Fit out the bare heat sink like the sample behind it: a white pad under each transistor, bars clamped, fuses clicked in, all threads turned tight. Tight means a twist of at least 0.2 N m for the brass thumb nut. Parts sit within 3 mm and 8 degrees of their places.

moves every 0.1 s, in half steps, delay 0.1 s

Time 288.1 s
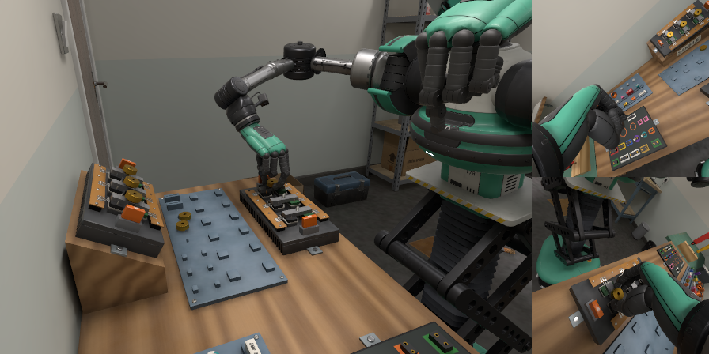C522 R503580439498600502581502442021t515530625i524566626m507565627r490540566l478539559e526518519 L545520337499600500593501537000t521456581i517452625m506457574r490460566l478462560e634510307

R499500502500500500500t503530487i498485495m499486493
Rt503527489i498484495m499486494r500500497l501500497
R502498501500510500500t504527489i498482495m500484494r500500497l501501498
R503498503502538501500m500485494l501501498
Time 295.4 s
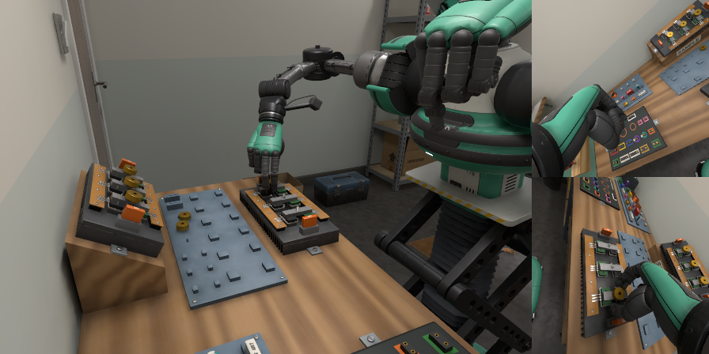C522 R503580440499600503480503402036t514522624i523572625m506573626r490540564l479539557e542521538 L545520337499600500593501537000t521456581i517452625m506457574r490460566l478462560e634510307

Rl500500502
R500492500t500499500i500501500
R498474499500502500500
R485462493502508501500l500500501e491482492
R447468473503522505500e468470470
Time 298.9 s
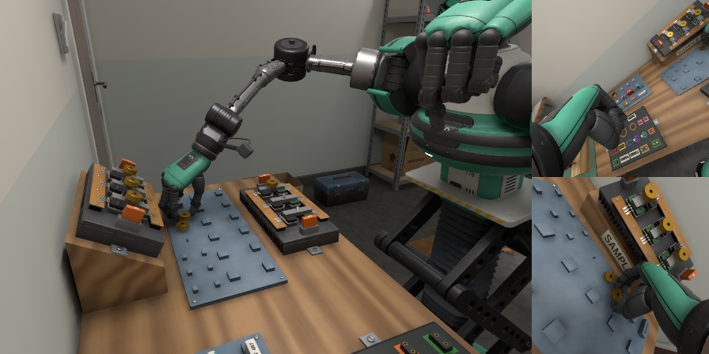C522 R454591419487598513426499433022t514528625i524565626m506564625r490540566l479539560e518516501 L545520337499600500593501537000t521456581i517452625m506457574r490460566l478462560e634511307

Rt502513496i499494498m500497498r500500497l501500497
Rt502518495i499491497m500494497
Rt502515496r500500497l501501497
Rt502515496i499490497r500500497l501500497
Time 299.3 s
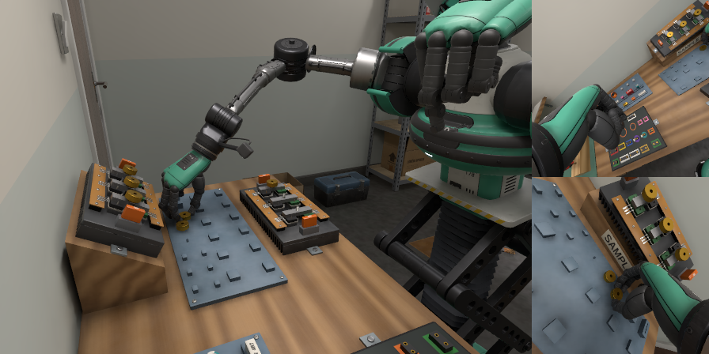C522 R454591419487598513426499433019t515531624i524565625m506564624r490540563l479539557e518516501 L545520337499600500593501537000t521456581i517452625m506457574r490460566l478462560e634511307

Rl500500498
Rr500500497l500500498
R503496500r500500497l500500498
R504480498
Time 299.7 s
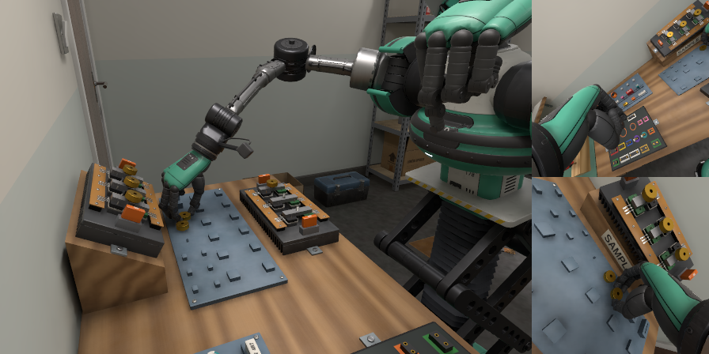C522 R454591419487598513426499433018t514531624i525565625m506563624r491540560l479539554e518516501 L545520337499600500593501537000t521456581i517452625m506457574r490460566l478462560e634511307

R505456497500498500500r499501498l500501498e505478504
R514422493500488497500e510468513
R526404491501472496500e513466522
R541432495502446491500i498490497r500501499l500501499e513490532
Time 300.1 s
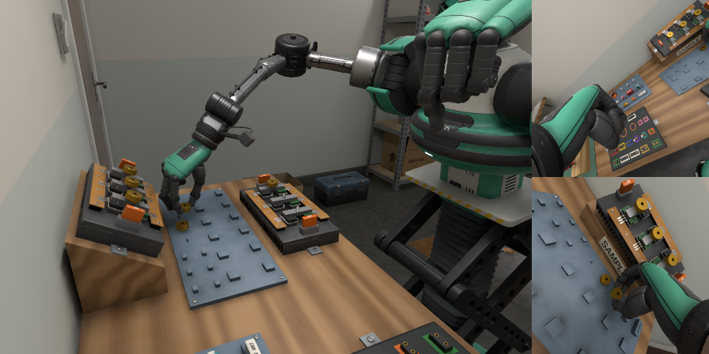C522 R456582418488598512428500431018t514531624i525565625m506563624r490540558l479540552e519512502 L545520337499600500593501537000t521456581i517452625m506457574r490460566l478462560e634510307

R547470503502424488500e509518533
R552494507502408486500e502542525
R555496507500398484500r500502499l500501499e495552506
R562500508499392486500e489548488
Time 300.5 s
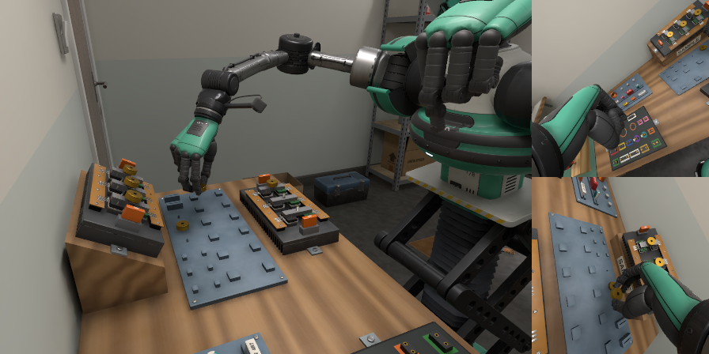C522 R466573418490599509470506405018t514531624i524565625m506563624r490541557l478541551e521514508 L545520337499600500593501537000t521456581i517452625m506457574r490460566l478462560e634511307

R564500507498388487500e488536474
R564502507496386489500e484524457
R566502506496386489500e483518446
R566500506496386492500e483514439
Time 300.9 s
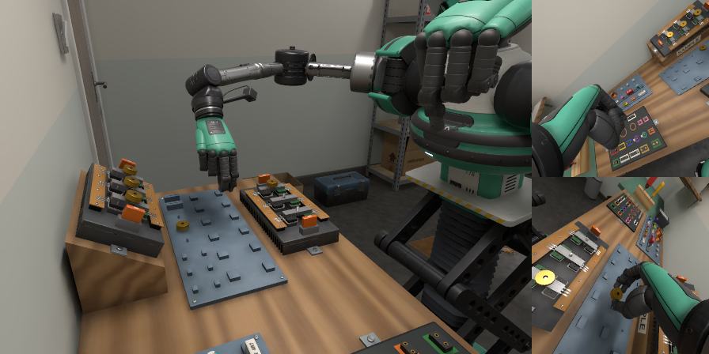C522 R479573419495600503547505412018t514531624i524565625m506563624r490543556l478542550e518521504 L545520337499600500593501537000t521456581i517452625m506457574r490460566l478462560e634511307

R567500507495384493500e486508439
R566502509494386495500e490498444
R568502510493386496500e492496451
R564500507491388498500e495494459
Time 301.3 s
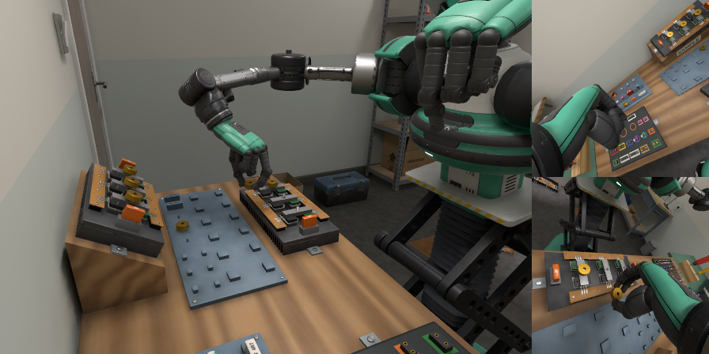C522 R493573421500600496597499474018t514531624i524565625m506563624r490543556l478542550e516523493 L545520337499600500593501537000t521456581i517452625m506457574r490460566l478462560e634511307

R562500508492394501500e497494469
R553504508492408501500e500486482
R545506506493424502500e500478484
R532512506496446502500e500476487
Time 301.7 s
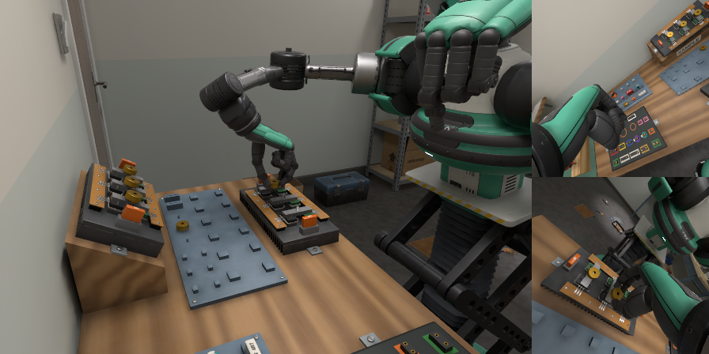C522 R506573422506599491585500553018t514531624i524565625m506563624r490543556l478542550e515519486 L545520337499600500593501537000t521456581i517452625m506457574r490460566l478462560e634511307

R516518503497474500500e499490492
R504518501t504515496i498489497
R502510501501500498500
hold
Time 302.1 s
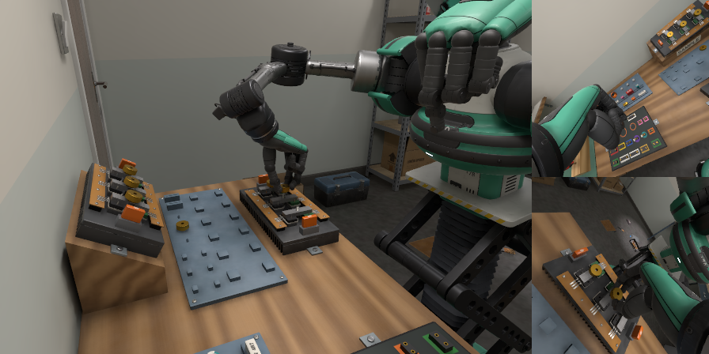C522 R510577422507599490574502567018t515531624i524565625m506563624r490543556l478542550e515518486 L545520337499600500593501537000t521456581i517452625m506457574r490460566l478462560e634511307

hold
hold
hold
hold
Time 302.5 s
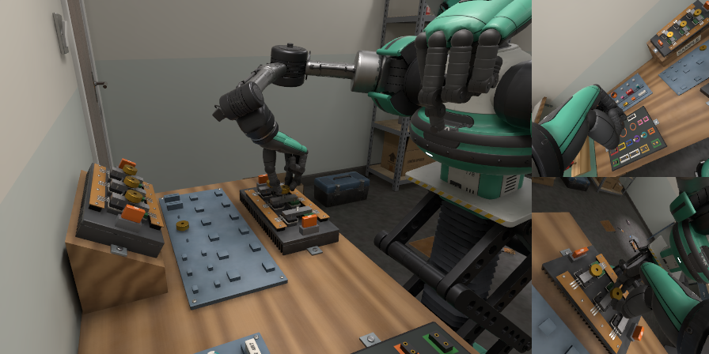C522 R510577423507599491574501567018t516531624i524565626m506563624r490543556l478542550e515518485 L545520337499600500593501537000t521456581i517452625m506457574r490460566l478462560e634511307

Rt501515495m500496499
hold
hold
R501500498505500504500
R501500498510500506500
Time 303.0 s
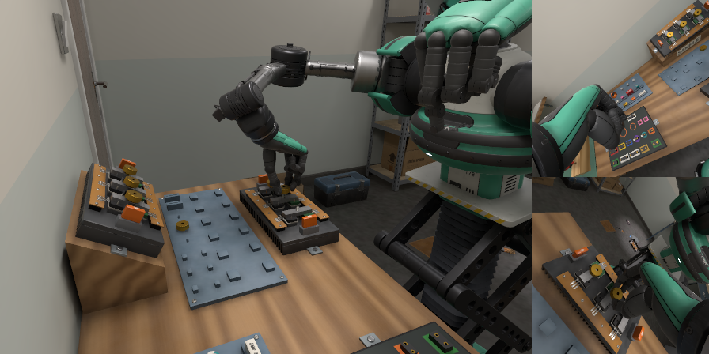C522 R510577423507599491574501567018t515531624i524565626m507564625r490543556l478542550e515518485 L545520337499600500593501537000t521456581i517452625m506457574r490460566l478462560e634511307

R501500498509500505500
R503502497
R503506500
R503506500
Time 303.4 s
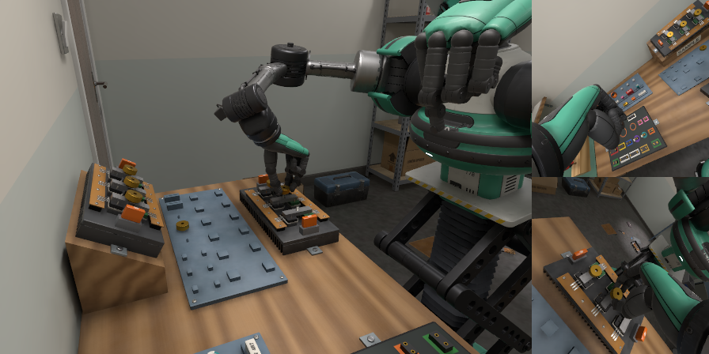C522 R510577422504600496574500567018t515531624i524565626m507564625r490543556l478542550e515518483 L545520337499600500593501537000t521456581i517452625m506457574r490460566l478462560e634511307

R502506501
R500504500
R500504500
Rt502512496i498490497m500498499
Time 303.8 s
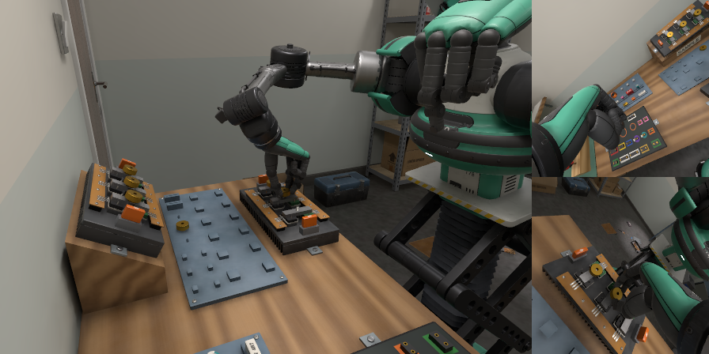C522 R510578422504600496574500567018t515531624i524565626m506563624r490543556l478542550e515519483 L545520337499600500593501537000t521456581i517452625m506457574r490460566l478462560e634511307

Rt502509498i498491498m500499500
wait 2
R500502500500524500500t502511497i498491497
R500502500500552500500t502513496i498490497m500498499e503500531
R500502500500586500500t503515495i498489496m500497498
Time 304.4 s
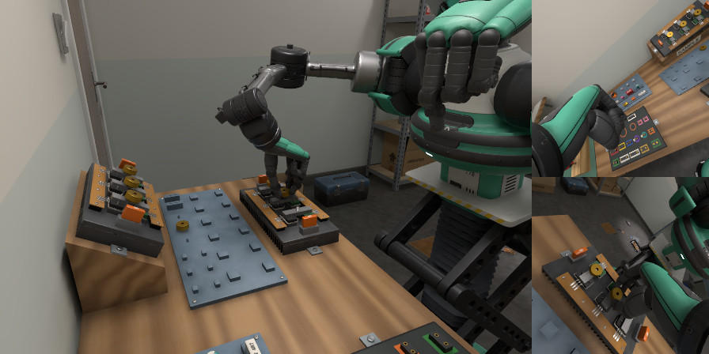C522 R510579422504600496578500563018t515530624i524565626m506563625r490543556l478542550e515519484 L545520337499600500593501537000t521456581i517452625m506457574r490460566l478462560e634511307

R500500500500610500500e511504580
R499500502499620502500m500497499
R499500502499622502500e527500604
R499500502498624499500
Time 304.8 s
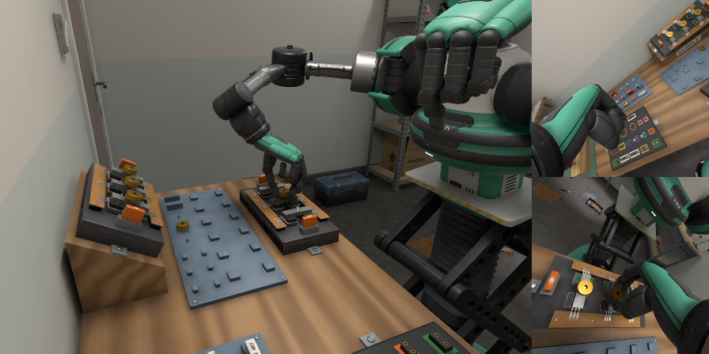C522 R509579423498600494600501496018t515531624i524564625m507562624r490543556l478542550e517520498 L545520338499600500593501537000t521456581i517452625m506457574r490460566l478462560e634511307

R499500502498622499500e544494600
R499500502499618502500
R499500502499614502500
R500500500497602500500e540488558
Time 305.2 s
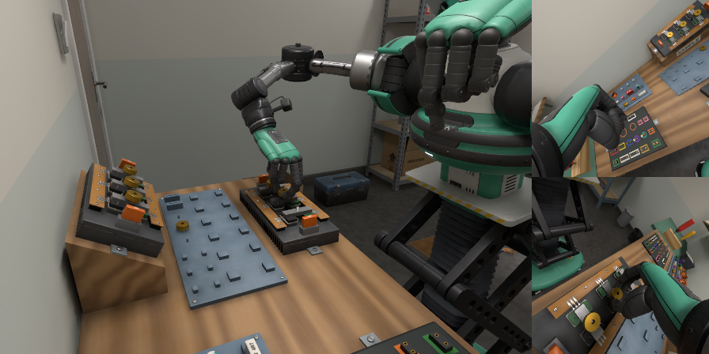C522 R509579423493600498561503420018t515531624i524565625m507563624r490543556l478542550e525519519 L545519338499600500593501537000t521456581i517452625m506457574r490460566l478462560e634510307

R500500500497590500500
R500500500500584500500
R500500500500582500500
R502500501500582500500
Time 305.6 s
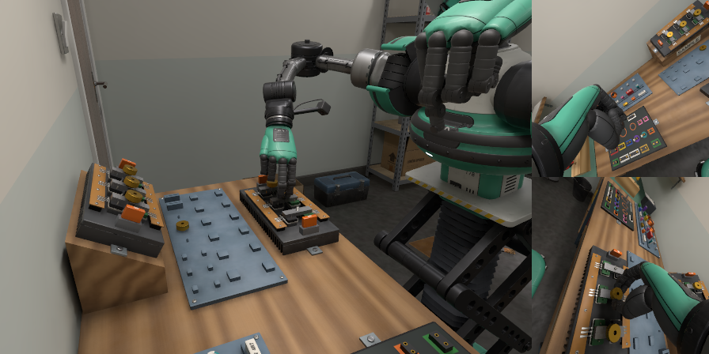C522 R509579424492600502497502400018t515531624i524564625m507563624r490543556l478542550e532516528 L545520338499600500593501537000t521456581i517452625m506457574r490460566l478462560e634511307

R500500500500584500500
R500500500500592500500
R500500500502602501500
R500500500502610501500
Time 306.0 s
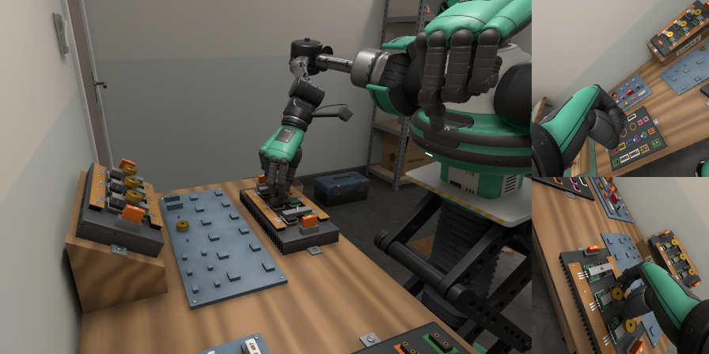C522 R509579424493600505440500420018t514531624i524564625m507563624r490543556l478542550e531515526 L545520338499600500593501537000t521456581i517452625m506457574r490460566l478462560e634511307

R500500500502618501500e444476390
R500500500502624501500
R500500500503626500500
R501500498503624500500e472484375
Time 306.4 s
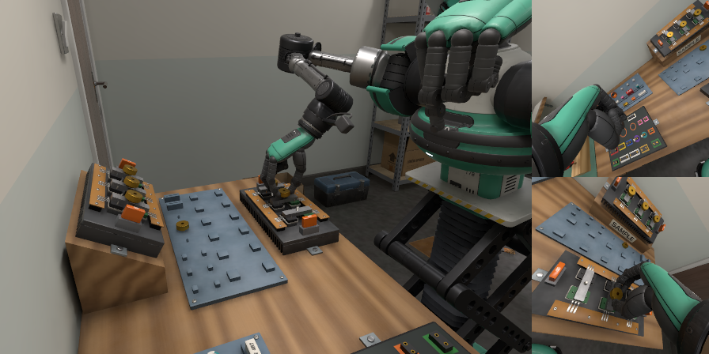C522 R509579424498600507400499490018t514531624i524564625m507562624r490543556l478542550e520512506 L545520337499600500593501537000t521456581i517452625m506457574r490460566l478462560e634511307

R501500498504624498500e491446380
R501500498504612498500t502508498i499494499m500499500e508428397 Le500500500
R501498498503590500500t501500500i500500501m500500501e510454432
R500498500500544503500t500499500i500501500m500501500
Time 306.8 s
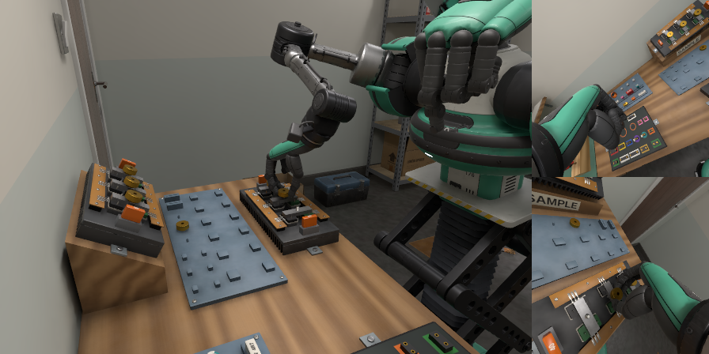C522 R510579423503600505427499568018t514531624i524564625m506563624r490543556l478542550e518504483 L545520337499600500593501537000t521456581i517452625m506457574r490460566l478462560e634511307

R500500500496490507500t501498500i500501499m500501499
R499500502492440509500t501498500i500502499m500502499
R499500502495402506500t501498500i500503500m500503500
R502498501499384502500t500497500i500503500m500503500e516486589
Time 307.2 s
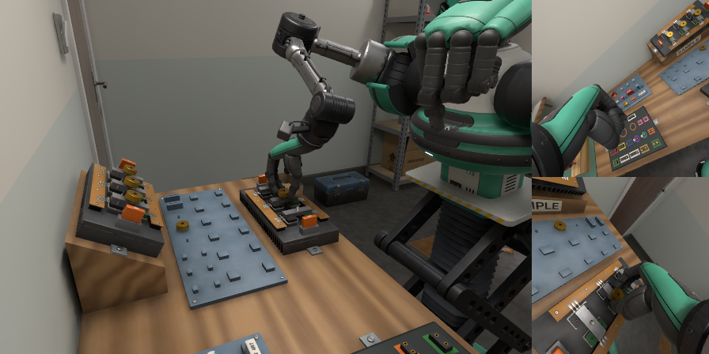C522 R509579423499600502428498569023t514528624i524566625m506565624r490543556l478542550e519501483 L545520337499600500593501537000t521456581i517452625m506457574r490460566l478462560e634511307

R502498501500378500500
R502500501501376498500r500500501l500500501e533504625
R500500503500376500500t500499500m500502501r500498504l500498504
R500498500498384499500i500501500r500499503l501497504e547530618
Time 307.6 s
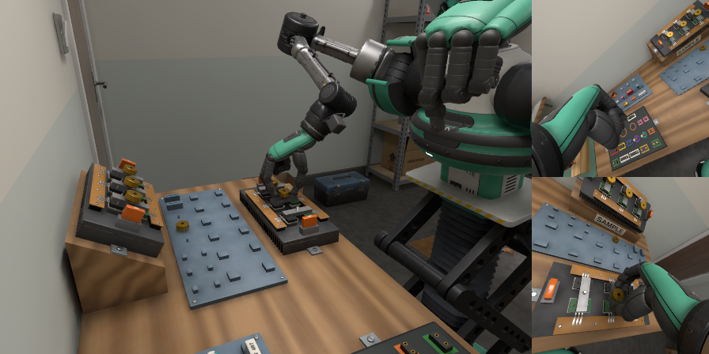C522 R509579423498600501400498490028t514525624i524569625m506567624r490543556l478542551e523500505 L545520337499600500593501537000t521456581i517452625m506457574r490460566l478462560e634511307

R500498500497396500500t501499500m500502501r500498506l500499503
R499498502498404499500l500500502e536520562
R499500502498414499500r500500504l500500502
R496498499497424500500r500500502
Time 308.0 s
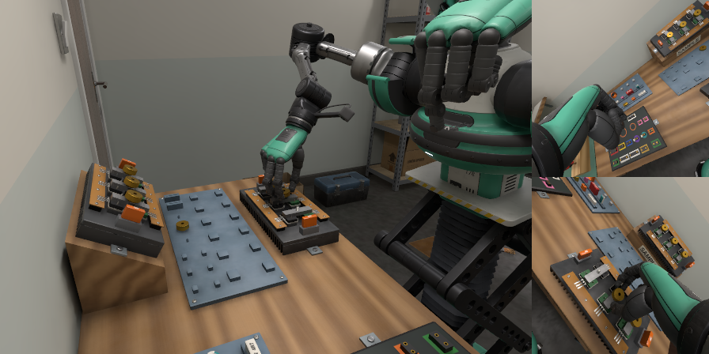C522 R509579424498600502436500423031t515524624i524570625m507569625r490540562l478540555e532505524 L545520338499600500593501537000t521456581i517452625m506457574r490460566l478462560e634511307

R496498499497428500500r500500502l501500502e503528515
R494498500500426500500r500500502e491550508
R496498502500422500500r500500502l500500502e484560497 Le500500500
R497500500500418500500l500500502e476558482
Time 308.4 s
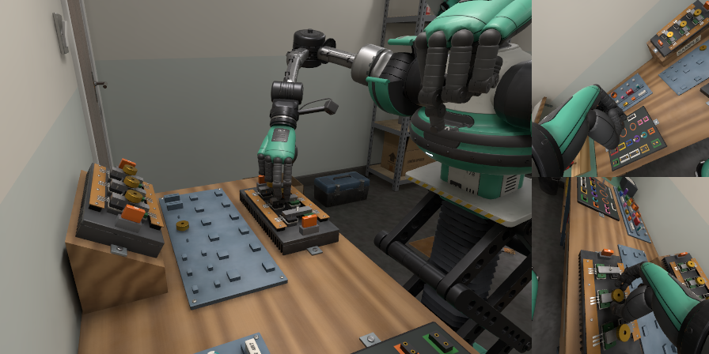C522 R509579424498600501485501401031t515524624i524570625m507570625r490541565l479540557e533511527 L545520337499600500593501537000t521456581i517452625m506457574r490460566l478462560e634511307

R498500499500410500500
R500500500500394500500
R500498497498382499500l501499501
R501500498498376499500
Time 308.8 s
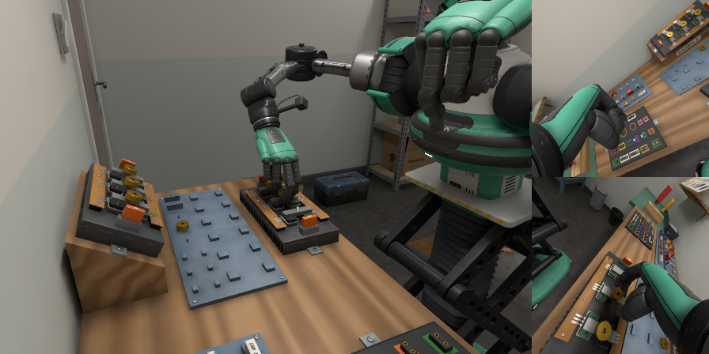C522 R509579424499600501549501413031t515524624i524570625m507570625r490541566l478540559e526520520 L545520338499600500593501537000t521456581i517452625m506457574r490460566l478462560e634511307

R501500498500376500500e455508392
R501500498502376501500e465494389
R501500498502376501500t500504500i499496500m500495500e475484393
R500502500502376501500
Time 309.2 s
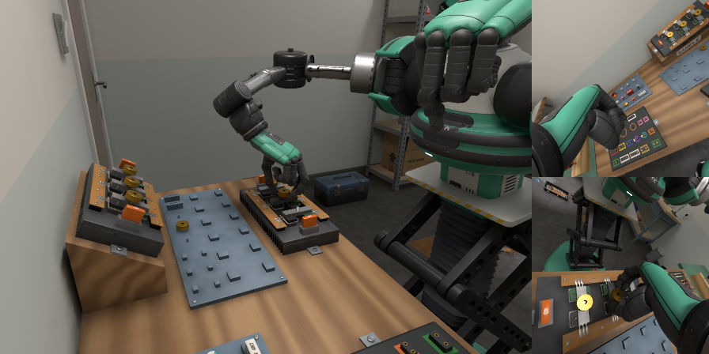C522 R510579423500600499599499483031t515524624i524570625m507570625r490540566l479539560e517521499 L545520337499600499593501537000t521456581i517452625m506457574r490460566l478462560e634511307

R500500500502388501500i500496500m500495500e492484417
R500500500503410503500t500503500i500496500m500497500e499468439
R499498502503452503500t500499500i500501500m500499500
R499498502503506503500t500505499i500498500m500497499r500500499l500500499
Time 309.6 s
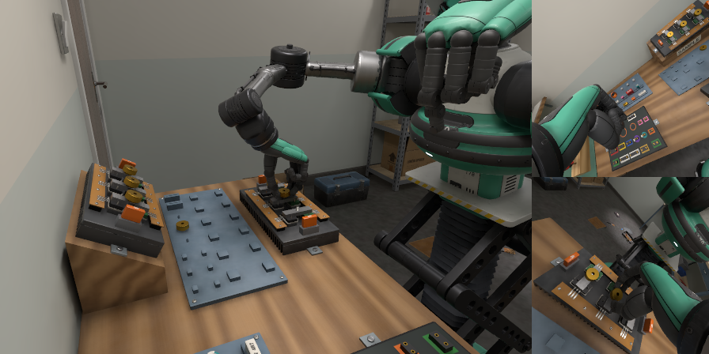C522 R510579423501600500582499558022t515528624i524565625m506564625r490540566l479539560e515518483 L545520337499600500593501537000t521456581i517452625m506457574r490460566l478462560e634511307

R499500502502556501500t501511497i499496499m500495498r500500497l500500497e503496531
R497500503500594503500t501509498
R497500503500616500500t502509498i499496499r500500497l501500497
R499500504500624500500t502510497i499495498m499495498r500500497l501501497
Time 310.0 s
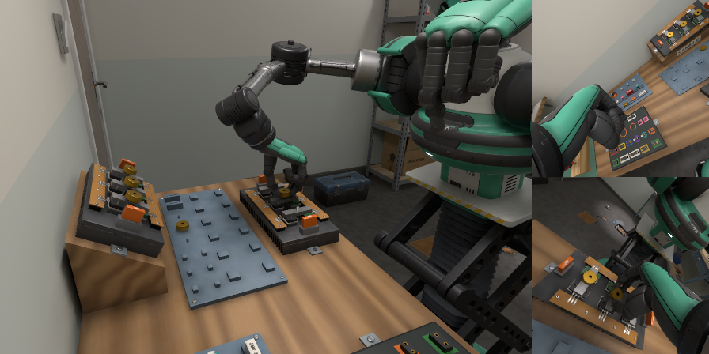C522 R510579423500600501595500531019t514529623i523565625m507562625r490540564l479539557e516517487 L545520337499600500593501537000t521456581i517452625m506457574r490460566l478462560e634511307

R499500504500624500500t502512497i499494498m499494498
R500498503499624502500t503514496r500500497l500500498e536498609
R500498503499626502500i499494498m500493497r500500497l500500498
R500500503499626502500i499493498l500500498e552488599
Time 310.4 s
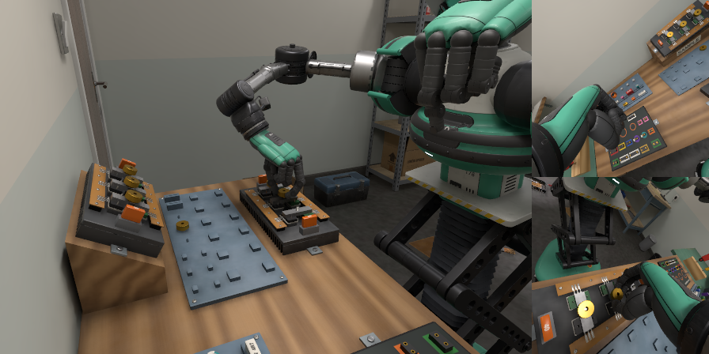C522 R509579423500600501584501447018t514530623i523564625m506562625r491540561l479540554e520519508 L545520337499600500593501537000t521456581i517452625m506457574r490460566l478462560e634511307

R502498501497618500500t503514496i499492498r499501497l500501498
R502498501497602500500
R502498501497588500500
R503498500499582502500r500501499l500501499e524486528
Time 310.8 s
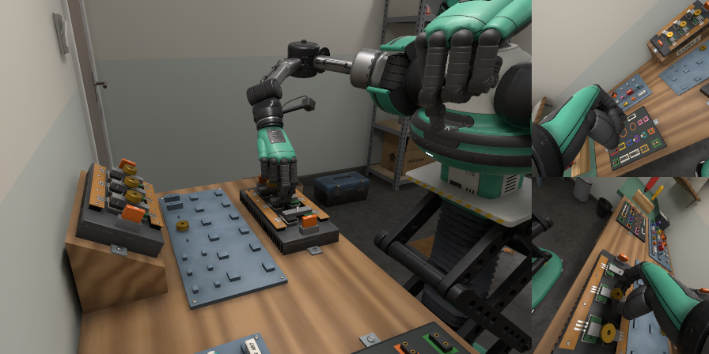C522 R509579424499600501517501402018t514530623i523564625m506562624r490541557l479540552e530517525 L545520337499600500593501537000t521456581i517452625m506457574r490460566l478462560e634511307

R504500501500580500500
R504500501500580500500e505510507 Le500500500
R503498500499582502500r500502499l500501500
R500498500500588503500
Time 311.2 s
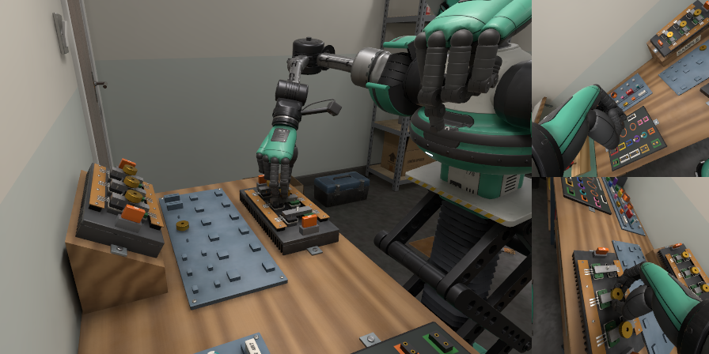C522 R509579424499600501460501408018t514530623i523564625m506562624r490542556l478541551e533516529 L545520337499600500593501537000t521456581i517452625m506457574r490460566l478462560e634511307

R501498498500592503500
R501500498500604500500
R500498497500614500500
R500498497502622501500e441488374
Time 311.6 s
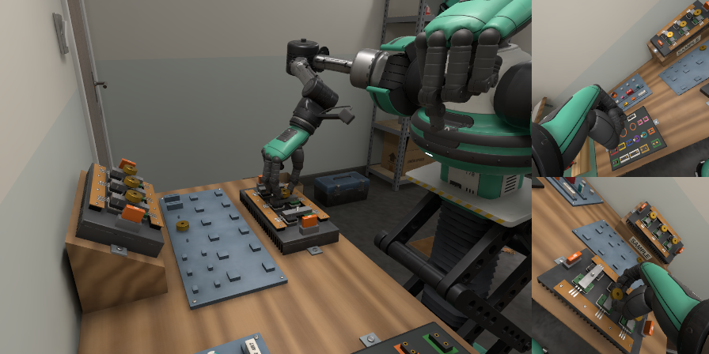C522 R509579424498600500411499454018t515530623i523564625m506562624r490543556l478542551e527516520 L545520338499600500593501537000t521456581i517452625m506457574r490460566l478462560e634511307

R500498497503624503500
R501500496502624501500t504516496m500494498e468474371
R503500497503622500500e488438378
R501498498503606500500e507424396 Le500500500
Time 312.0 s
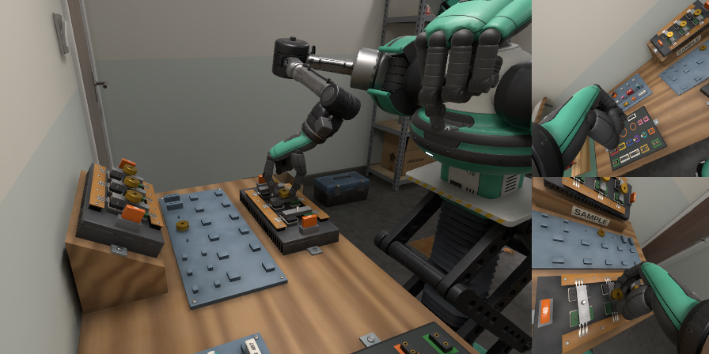C522 R510579423498600500408498538018t514529624i523563625m506562624r490543556l478542551e517513495 L545520337499600500593501537000t521456581i517452625m506457574r490460566l478462560e634511307

R500498497503582500500e515434424
R498498499503550500500e512460455
R500498500500522500500
hold
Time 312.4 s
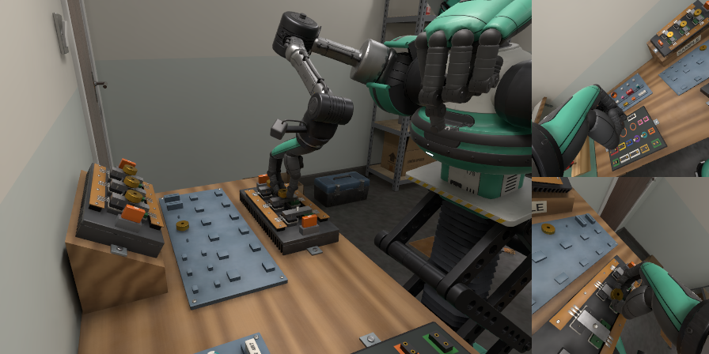C522 R510579423498600502445497583018t514530624i523564625m506562625r490543556l478542551e519501479 L545520337499600500593501537000t521456581i517452625m506457574r490460566l478462560e634511307

Rt504514496i499493498
Rt504513496i499494498m500494498
R498500499501482498500t502506498i500497499m500497499
R497500500501458498500t500499500i500501500m500501500
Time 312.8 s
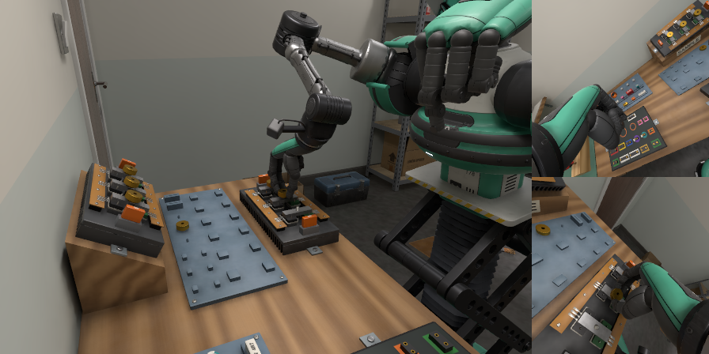C522 R510578423498600501447498585018t515530624i524564625m506562625r490543556l478542551e519500479 L545520337499600500593501537000t521456581i517452625m506457574r490460566l478462560e634511307

R497498500500426500500e508482541
R497500500500398500500t500499500i500502500m500502500e513474568
R500500500500380500500t500499500i500502500m500502500
R502500501500376500500t500497500i500504500m500504500e524496614
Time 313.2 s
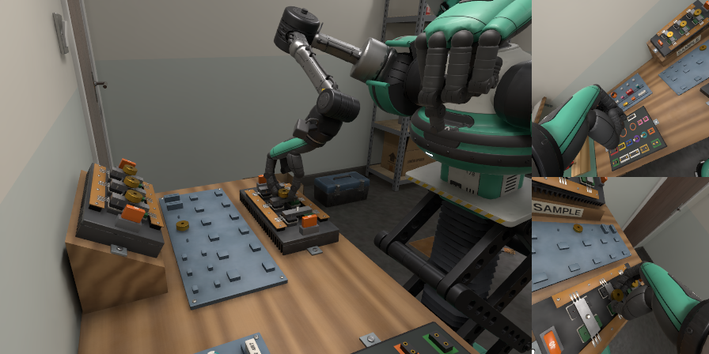C522 R509579423498600502413497550022t515527624i524565625m506564625r490543556l478542551e520497487 L545520337499600500593501537000t521456581i517452625m506457574r490460566l478462560e634511307

R503500503498376499500t499497500i500502500
R502498501498376499500e539548640
R500498503499386502500t500499500i500501500m500502500r500500503l500500502
R500500503499398502500m500502500r500498506l501498505
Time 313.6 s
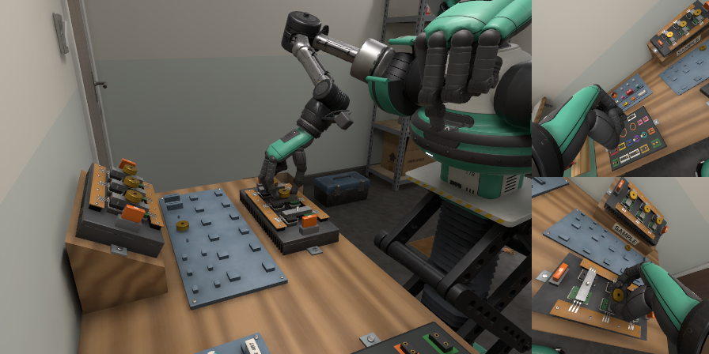C522 R509579423498600501407499464029t514524624i524568625m506568625r490543556l478542551e526501512 L545520337499600500593501537000t521456581i517452625m506457574r490460566l478462560e634511307

R500500500498406499500r500496505l501497505e533520557
R498498499498416499500r500498505l501498505
R497498500498424499500r500501503l500500503e510518519
R497500500498428499500i500501500r500501503l500500502e500536513
